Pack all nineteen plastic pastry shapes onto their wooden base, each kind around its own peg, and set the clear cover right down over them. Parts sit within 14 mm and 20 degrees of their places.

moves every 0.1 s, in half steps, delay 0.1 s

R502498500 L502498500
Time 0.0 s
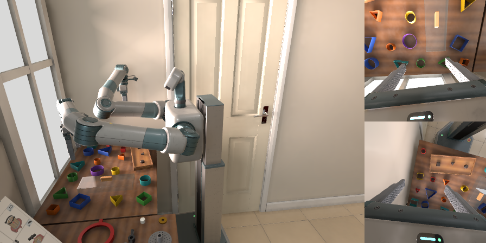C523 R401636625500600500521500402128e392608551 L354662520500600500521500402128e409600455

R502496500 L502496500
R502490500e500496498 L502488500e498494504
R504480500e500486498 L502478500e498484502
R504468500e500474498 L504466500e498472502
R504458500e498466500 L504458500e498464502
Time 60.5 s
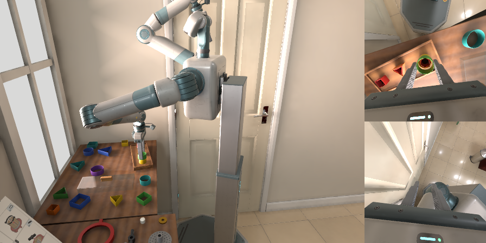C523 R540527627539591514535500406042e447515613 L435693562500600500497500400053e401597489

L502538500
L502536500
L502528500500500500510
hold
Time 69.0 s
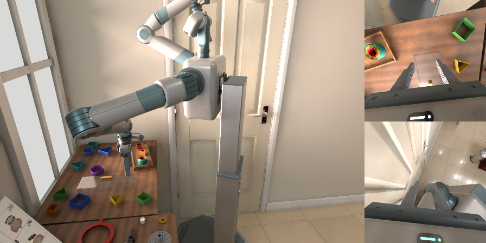C523 R540527627539591514535500406042e447515613 L424688513500600500511500401070e412585439

L478498380498492500500
L478500382498490500500
L480504384498490500500
L480514388500490502500
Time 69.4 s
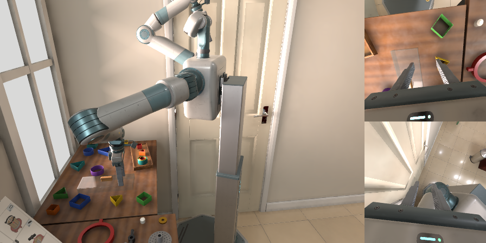C523 R540527626539591514535500406042e447516613 L420688491500600500516500401070e426579420

L483530407500492502500e554488452
L489542431498494500500e528498476
L495532462498496500500
L499516484
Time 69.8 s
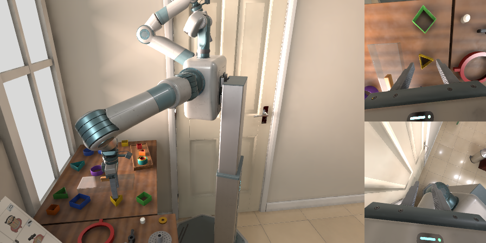C523 R541527626539591515535500406042e447516613 L417694476500600500521500402070e437577409

hold
hold
hold
hold
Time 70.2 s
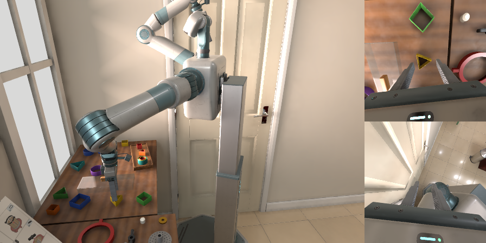C523 R540527627539591514535500406042e447516613 L417695475500600500522500402070e437578409

L502498500
L500514502
L500542502500498500500
L500558504
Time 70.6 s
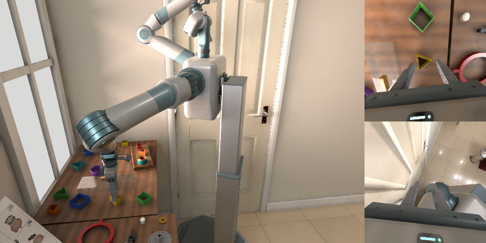C523 R540527627539591514535500406042e447516613 L417696474500600500522500402070e437578409

L502556502
L502538502
hold
hold
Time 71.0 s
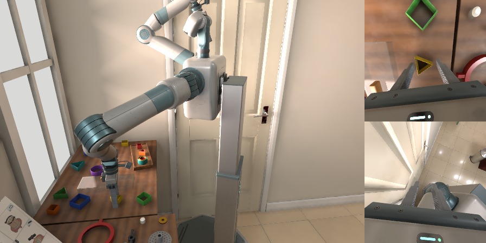C523 R540527627539591514535500406042e447516613 L416706475500600500523500403070e434582413

hold
L502498500500500502478
hold
L502498502500500500500
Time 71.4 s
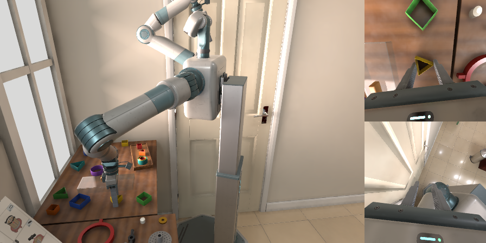C523 R540527627539591514535500406042e447515613 L416706475500600500523500403051e434583413

hold
L502478502
L502444500
L505414516500496500500
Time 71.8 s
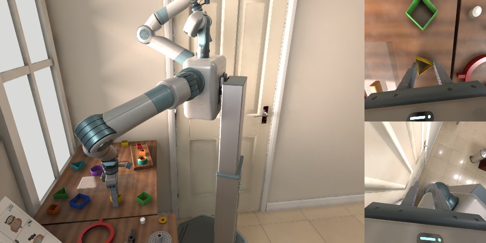C523 R540527627539591514535500406042e447516613 L416704475500600500523500403050e434583413

L511406547500490500500e494468500
L514422583500484500500
L518452612500482500500
L519478630500482500500
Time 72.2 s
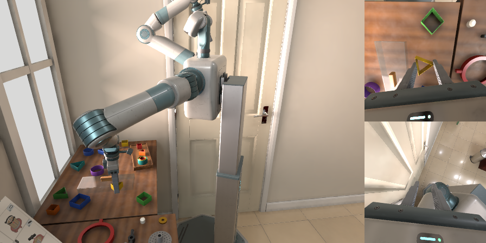C523 R541527626539591515535500406042e447515613 L418690484499600500529500404050e434578412

L520492636500482500500e410534606
L522496636500480500500e411534618
L525498634500480500500
L525498634500480500500
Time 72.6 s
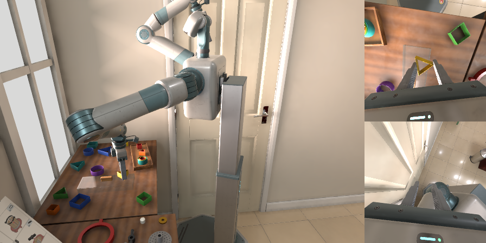C523 R540527627539591514535500406042e447516613 L421688507500600500540500408050e419583429

L522498636502482500500
L522498636502482500500e446536633
L522498636502480500500
L522496636500480500500
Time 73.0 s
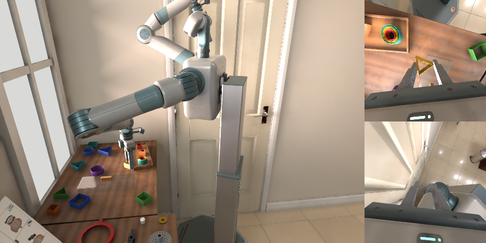C523 R540527627539591515535500406042e447515613 L424688530500600500550500414050e408590451

L522498636500480500500
L522498636500482500500
L522498636502482500500e488528636
L523498634502482500500e495522634
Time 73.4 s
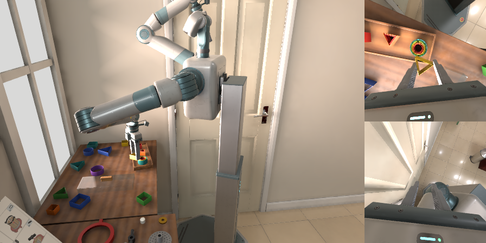C523 R540527627539591514535500406042e447515613 L428688554500600499560499420050e402596475

L523498634502480502500
L521506624502482502500
L518516610502484502500
L512520579502488500500
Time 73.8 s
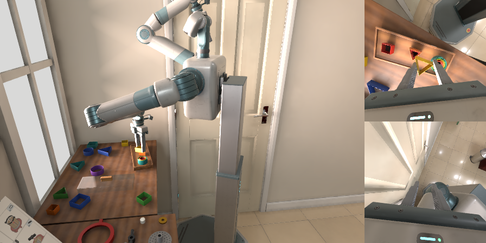C523 R540527627539591514535500406042e448515613 L431689577500600499569500428050e402600499

L507512543
hold
hold
hold
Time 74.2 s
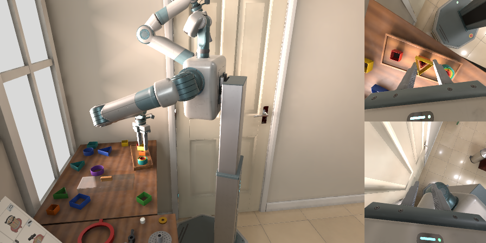C523 R541527627539591514535500406042e448515613 L433691585500600500572500431050e404603508

hold
hold
L502502500
L504506498500498500500
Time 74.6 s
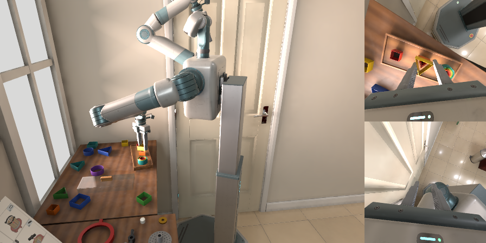C523 R541527627539591514535500406042e448515613 L432691585500600500572500431050e404603508

L504514498
L502524498
L502534498
L502540498
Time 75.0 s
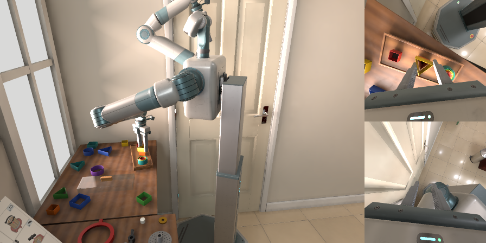C523 R541527627539591514535500406042e448515613 L433694585500600500573500431050e405605508

L502536498
L500528500500500502510
L502514500
hold
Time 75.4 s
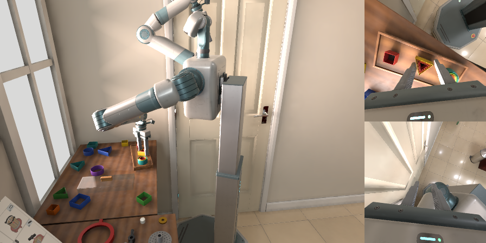C523 R540527627539591514535500406042e448515613 L432701585500600500573500431060e406609508

L502500500500500500500
L502494500
L502464500
L498432494500502500500
L478424466500508500500
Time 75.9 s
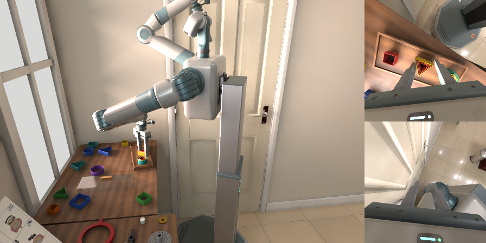C523 R541527627539591514535500406042e448515613 L433700585500600500573500431060e406608508

L457438435500514500497
L438464407500518500500
L431482397500520500500
L429494393498522500500e490460391
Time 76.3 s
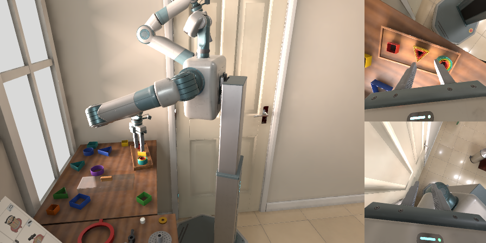C523 R541528627539591514535500406042e448515613 L426689576499600500568501426057e402600498

L429498393498522500500e496460393
L427498393498522500500
L427498393500522500500
L427498393500522500500
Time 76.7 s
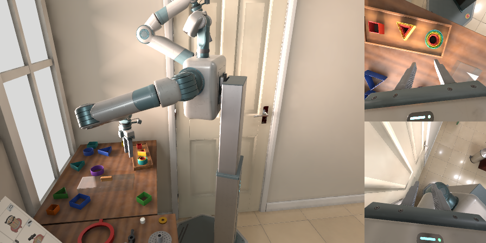C523 R540527627539591514535500406042e447515613 L413688557500600500557500418057e401593478

L427498395500522500500
L429498395500520500500
L429498393498520500500
L429498395498520500500e524472421
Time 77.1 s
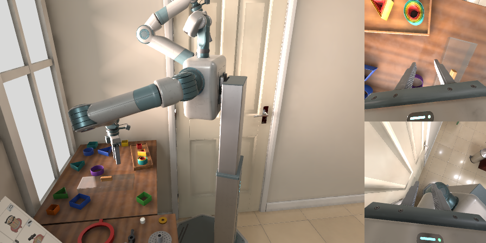C523 R540527627539591514535500406042e447515613 L400688539500600500546501411057e404588460

L427498395498522502500e523472431
L427498395500522502500e525474436
L427496395500522502500
L429496395500522500500
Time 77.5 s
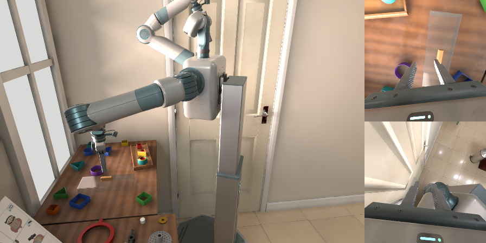C523 R540527627539591514535500406042e448515613 L387688520500600500534500406057e408583446

L429498395500522500500
L429498395500522500500
L427498395498522502500
L429498395498522502500
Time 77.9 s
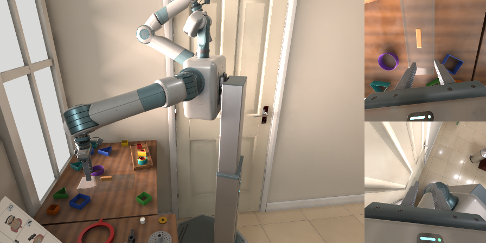C523 R540527627539591514535500406042e448515613 L374688501500600501521501402057e413581436

L429498395498520502500
L429496395500520502500e509494485
L427498395500522502500
L427502395500522502500
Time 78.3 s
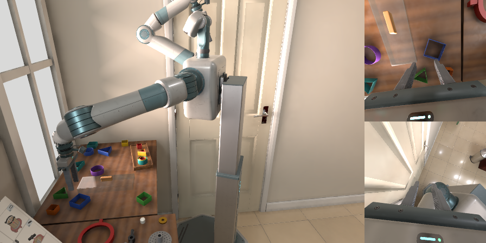C523 R540527627539591514535500406042e448515613 L361688482500600500508500400057e416580432

L431510399498522500500
L444528416498520502500
L458540439498516502500
L478534464498510502500
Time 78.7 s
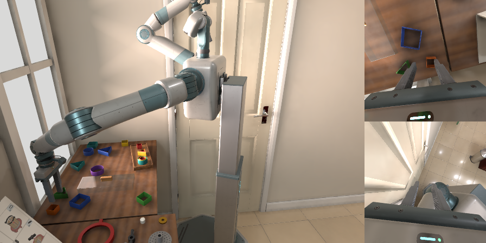C523 R540527627539591514535500406042e448515613 L348690465500600501495501400057e416582432

L491516487
L500502498500502502500
hold
hold
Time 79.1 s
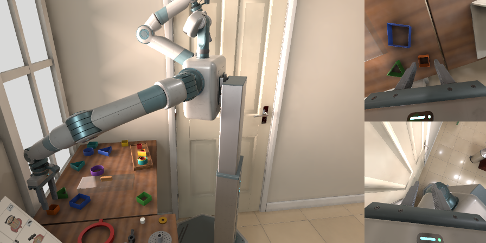C523 R540527627539591514535500406042e448515613 L345695460500600500490500400057e416586434

L502524506498506500500
L499550510498510500500
L499562510
L502550506
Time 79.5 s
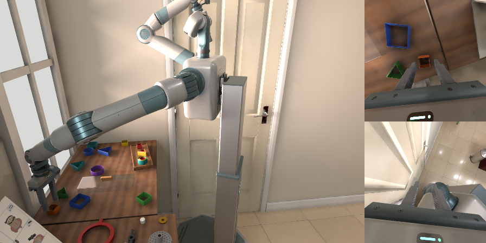C523 R541527626539591514535500406042e448515613 L345699460500600500487500401057e415588437

L502528502
hold
hold
L504496500500500502479
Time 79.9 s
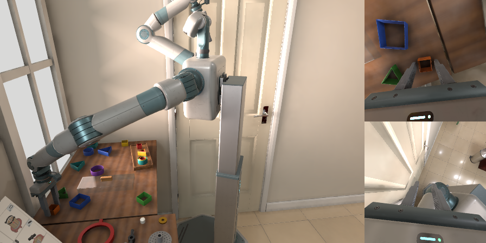C523 R540527627539591514535500406042e448515613 L344706461500600500486500401057e414593440

hold
hold
hold
L502490502
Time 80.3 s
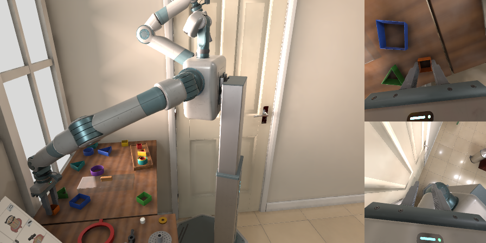C523 R540527627539591514535500406042e448515613 L345706461499600500486500401039e414593439

L504460500500500500497
L506426504
L518406527500498500500
L532410556500494500500
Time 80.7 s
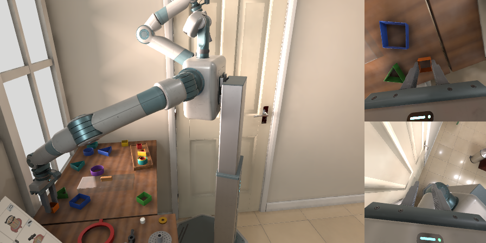C523 R540527627539591514535500406042e448515613 L345701461499600500486500401039e415589437

L546436587500492498500e496456494
L555462604500490498500
L560484617500490498500
L564494619500490500500
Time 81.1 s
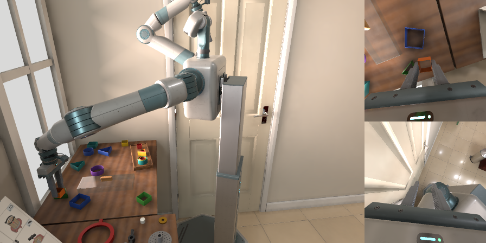C523 R541527627539591515535500406042e448515613 L351689474499600500490500401039e415581433

L564496619500490500500
L564496617500490500500
L564496619502492498500
L564498619502492498500e470504556
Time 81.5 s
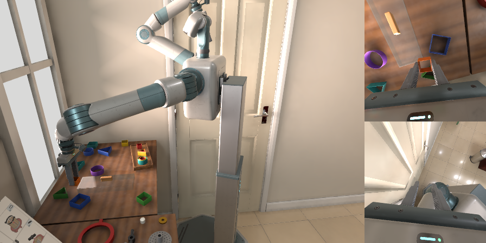C523 R540527627539591514535500406042e448515613 L362688494499600499496499400039e412580438

L564498619500492498500
L562498619500490500500
L562498619500490500500
L562498619502490500500
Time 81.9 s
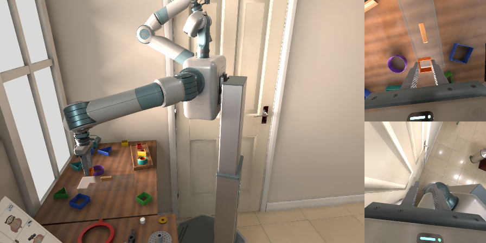C523 R540527627539591515535500406042e448515613 L372688515500600499501499400039e407581448

L564496619502492500500
L564496617500490500500
L564498619500490498500e475514594
L562498619500490498500
